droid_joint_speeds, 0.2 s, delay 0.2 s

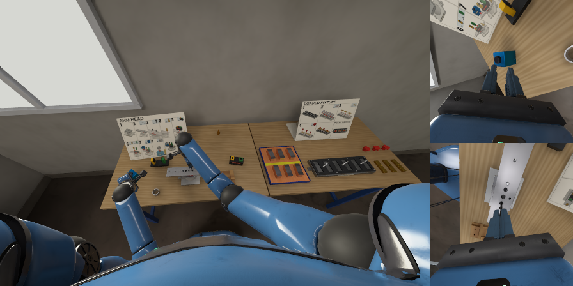R joints -37 31 74 0 -104 100, 507 105 163, 0 0 -100, 89 45 0, 4. L joints 30 -13 115 -1 -57 92, 450 432 143, 61 36 -71, -59 -38 -71, 22. Torso joints 831. Base. Camera 103 -5 889, 60 -4 -80, -7 -100 0

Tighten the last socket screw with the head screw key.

[0.00, 0.00, 0.00, 0.00, 0.00, 0.82, 1.00, 0.00, 0.00, 0.00, 0.00, 0.00, 0.00, 0.76, 0.000, 0.000, 0.000, 0.00]
